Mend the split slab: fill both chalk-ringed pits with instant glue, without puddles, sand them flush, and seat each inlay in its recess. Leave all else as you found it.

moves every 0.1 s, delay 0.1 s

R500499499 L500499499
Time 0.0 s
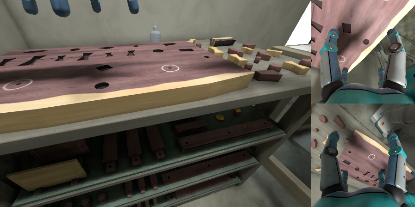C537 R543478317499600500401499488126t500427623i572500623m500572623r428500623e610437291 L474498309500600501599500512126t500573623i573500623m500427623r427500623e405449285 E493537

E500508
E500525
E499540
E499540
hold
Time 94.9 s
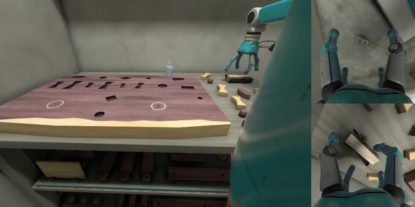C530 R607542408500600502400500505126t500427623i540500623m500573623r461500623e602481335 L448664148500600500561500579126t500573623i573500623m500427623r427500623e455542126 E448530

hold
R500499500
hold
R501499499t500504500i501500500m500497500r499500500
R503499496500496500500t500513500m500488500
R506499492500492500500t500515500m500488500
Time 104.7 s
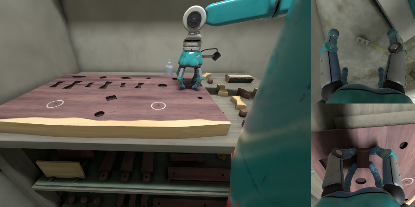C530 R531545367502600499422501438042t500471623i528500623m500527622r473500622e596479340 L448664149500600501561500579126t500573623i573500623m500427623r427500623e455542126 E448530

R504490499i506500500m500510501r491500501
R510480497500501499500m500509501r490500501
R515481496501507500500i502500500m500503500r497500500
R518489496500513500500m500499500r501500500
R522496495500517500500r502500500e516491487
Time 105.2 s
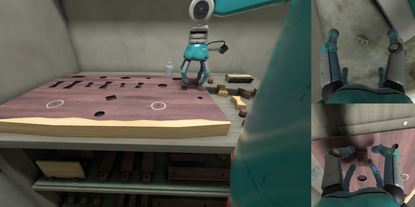C530 R536539366502600500417502444057t500466623i534500623m500536623r464500623e599471338 L448664149500600500561500579126t500573623i573500623m500427623r427500623e455542126 E448530

R525498494500518500500
R528498493500518500500
R529498494500518500500
R529499494500518500500
R529499494500517500500
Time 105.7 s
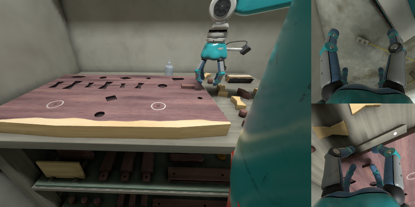C530 R550539363501600499403501475055t500466623i534500623m500534623r465500623e610473328 L448665149500600501561500579126t500573623i573500623m500427623r427500623e455542126 E448530

R529499494501517500500
R529499493501518500500
R529499493500518500500
R529499494500518500500e514511476
R529499494500518499500e512519475
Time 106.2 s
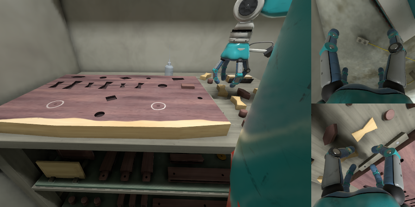C530 R567539359500600499400500509055t500466623i534500623m500534623r465500623e621479315 L448665149500600501561500579126t500573623i573500623m500427623r427500623e455542126 E448530

R529499494500518499500e511517475
R529499494500517500500
R529499494500517500500
R529499494501518500500
R529499494501518500500e505516476
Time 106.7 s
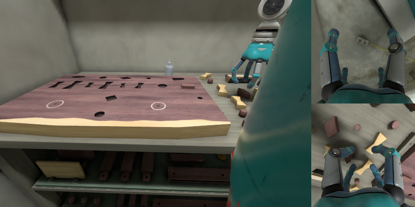C530 R583539356500600499409500542055t500466623i534500623m500534623r465500623e627486301 L448664149500600500561500579126t500573623i573500623m500427623r427500623e455542126 E448530

R529499493500518499500e503518478
R529500494500518499500
R528500494500517500500
R527501494500517500500
R523506495500516500500
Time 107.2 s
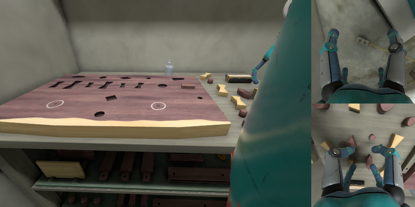C530 R599539353500600499428500570055t500466623i534500623m500534623r465500623e630491289 L448664149500600500561500579126t500573623i573500623m500427623r427500623e455542126 E448530

R519510496501514500500
R514516497500508500500
R509521498500503499500
R504516499
R501505500
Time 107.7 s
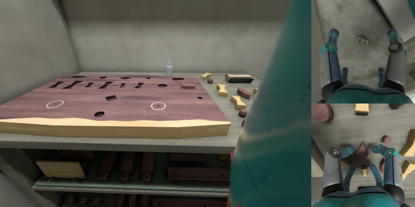C530 R607547351500600500442500581055t500466623i534500623m500534623r465500623e630495282 L448664148500600500561500579126t500573623i573500623m500427623r427500623e455542126 E448530

hold
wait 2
R500505500t500505500i496500500m500495500r505500500
R500511500
R500513500t500505500i496500500
R499511500t500505500i496500500m500495500r505500500
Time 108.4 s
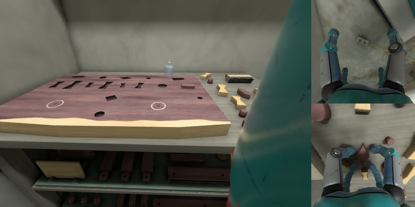C530 R607550351500600500441501581049t500469623i532500623m500531623r468500623e629496282 L448664148500600500561500579126t500573623i573500623m500427623r427500623e455542126 E448530

R499506500t500505500i496500500m500495500r505500500
Rt500505500i496500500
Rt500505500i496500500m500495500r505500500
Rt500505500i496500500m500495500r505500500
Rt500505500i496500500r505500500
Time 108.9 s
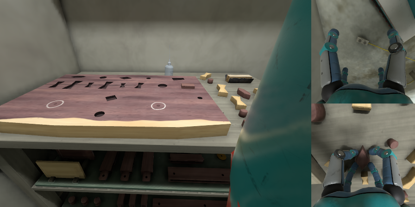C530 R607554351500600500441500581036t500476623i527500623m500525623r474500623e629498282 L448664149500600501561500579126t500573623i573500623m500427623r427500623e455542126 E448530

Rt500505500i496500500m500495500r505500500
Rt500500499i496500500m500500499r503500500
Rt500499500i496500501m500500499r499500500
Rt500503499i499500500m500497499r503500499
Rt500507498i494500497m500491497r509500497
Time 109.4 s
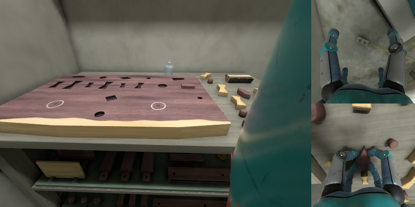C530 R607554351500600500441500581031t500479623i523500623m500524623r478500624e629498282 L448664148500600500561500579126t500573623i573500623m500427623r427500623e455542126 E448530

Rt500509496i491500495m500488496r512500495
Rt500508497r511500496
hold
Ri492500497
R500496500
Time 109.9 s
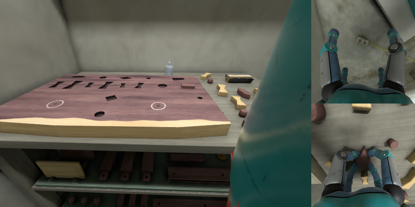C530 R607554351500600500441500581028t500481623i522500622m500522623r479500623e629498282 L448664149500600500561500579126t500573623i573500623m500427623r427500623e455542126 E448530

R500483500
R499469500
R491460503500498501500
R482459506500496501500
R468472510500490500500
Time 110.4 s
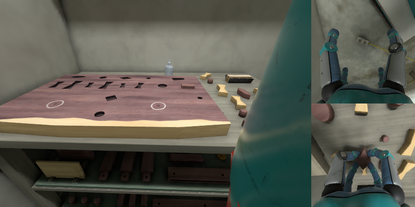C530 R606542351500600500440500580028t500481623i522500622m500522623r479500623e630493284 L448664149500600501561500579126t500573623i573500623m500427623r427500623e455542126 E448530

R457487513500485500500
R452495515500484500500
R450498516500484500500
R449499516500483500500
R449499516500483500500
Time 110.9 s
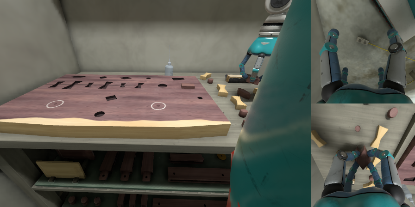C530 R583535358500600500422500563028t500481623i522500622m500522623r479500623e626490301 L448664148500600500561500579126t500573623i573500623m500427623r427500623e455542126 E448530

R450499516500484500500t500508497m501488496
R450498516500484501500t500509496i491501497m501487495r512501495
R449499516500484501500t500510496i489501496m501485494r513501494
R449499515500484501500m501485494r514501494
R451499515500484501500i489501496m501485494r514501494
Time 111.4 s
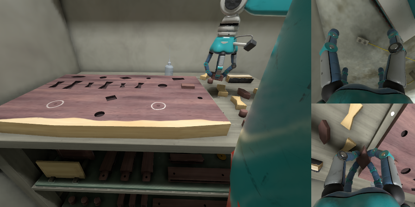C530 R554535367500600500406500535027t500481623i522500623m500522623r479500623e613484324 L448664149500600501561500579126t500573623i573500623m500427623r427500623e455542126 E448530

R453499515500485500500i489501496m501485494r514501494
R454498515500485500500t500510495i489501496m501485494r514501494
R454498515500485501500m501485493r513501494
R452499515500485501500i488501495m501485493r512501494
R450499516500484501500t500508497i491501497m502488495r509501496
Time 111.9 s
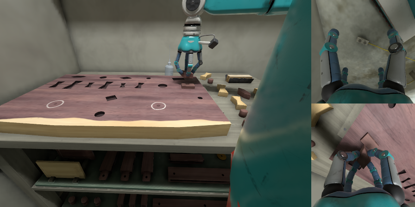C530 R528535375500600500400500506027t500481623i522500623m500522623r480500623e592482342 L448664148500600500561500579126t500573623i573500623m500427623r427500623e455542126 E448530

R448498516501484501500t500507497i492501497m502489496r508501497
R448498515501484500500i492501497m502489496r508501497
R449498515501484500500t500509496i491501496m502487494r509501496
R450498516500484501500i490501496m502486494r511501496
R450498516500484501500t500510495i488501495m502484493r512501495
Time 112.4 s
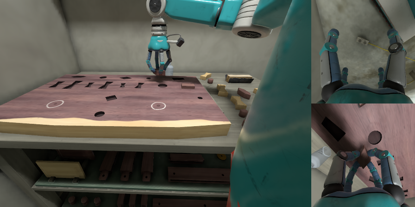C530 R500535384500600500403500476028t500481623i522500623m500522623r480500623e564491351 L448664148500600500561500579126t500573623i573500623m500427623r427500623e455542126 E448530

R449498516501484500500i488501495m502485493r512501495
R450498516501483500500i488501495m502485493r512501494
R451499516500483500500i488501495m502485493r512501495
R459502513500487501500i488501495m503485493r512501495
R469505509501491501500i488501495m503485493r511501495
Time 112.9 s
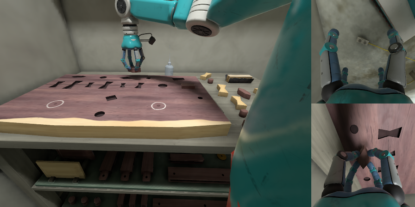C530 R472535392501600499416500447027t500481623i522500623m500522623r480500623e530488351 L448664148500600500561500579126t500573623i573500623m500427623r427500623e455542126 E448530

R483504506501495500500i488501495m503484493r511501495
R495501502501498500500i488501495m503484493r511501495
R500499500t500508497i491501497m503487495r508501497
Ri492501497m503488495r507501498
Ri492501497m503488495r507501498
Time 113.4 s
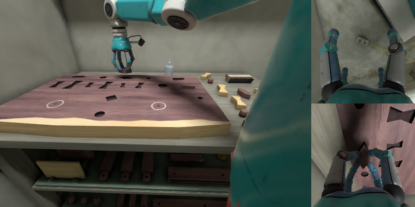C530 R463537395500600500421500439027t500481623i522500623m500522623r480500623e517485347 L448664148500600500561500579126t500573623i573500623m500427623r427500623e455542126 E448530

Ri491501497m503488495r507501498
Ri491501497m503488495r507501497
Ri491501497m503488495r507501497
Ri491501497m503488495r507501497
R502503499i491501497m503488495r507501497
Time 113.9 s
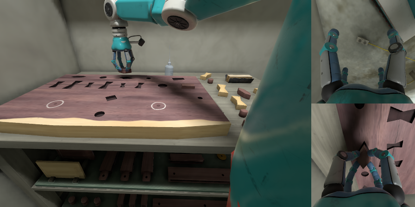C530 R463536395500600500421500439028t500481623i522500623m500522623r480500623e518485347 L449664148500600500561500579126t500573623i573500623m500427623r427500623e455542126 E448530

R503509499501498500500m503488495r507501497
R503512499m503488495r507501497
R501512499i491501497m503488495r507501498
R498509499i491501497m503488495r507501498
R496505500i491501497m503488495r507501498
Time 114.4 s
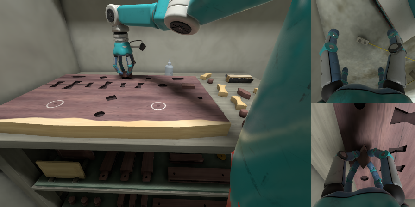C530 R464541395500600501422501438028t500481623i522500623m500522623r480500623e519488347 L448664148500600500561500579126t500573623i573500623m500427623r427500623e455542126 E448530

R497503500m503488495r507501497
R500505499m503488495r507501497
R502505500i490501496m503487495r508501497
R501502500i491501496m503488495r507501497
Rm503488495r507501497
